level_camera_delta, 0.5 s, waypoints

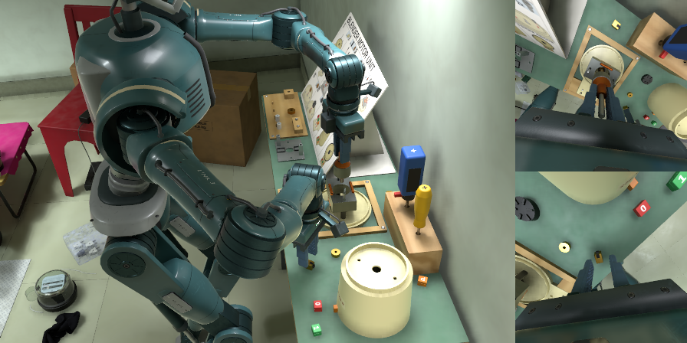R 44 890 802, 0 100 0, -54 0 -84, 30. L 134 764 984, 0 100 0, 33 0 -94, 17. Base. Camera 1734, -4 63 77, 100 7 0

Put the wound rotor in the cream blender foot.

R500500500 L500525497500500500483 B500500500
